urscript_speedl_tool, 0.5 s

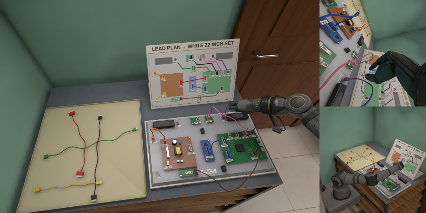R 294 606 428, -13 87 47, -97 -22 13, 6, tips 12 27 104, 13 53 106, 5 37 59. Base. Camera 1601, 0 81 59, 100 0 0

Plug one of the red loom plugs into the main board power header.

speedl(in_tool([0.011, 0.031, -0.079, 0.24, 0.13, 0.60]), a=5)
rq_move(238)
set_thumb([0.000, 0.000, 0.000])
set_index([0.000, 0.000, 0.000])
set_middle([0.000, 0.000, 0.005])
set_base([0.000, 0.000, 0.000])
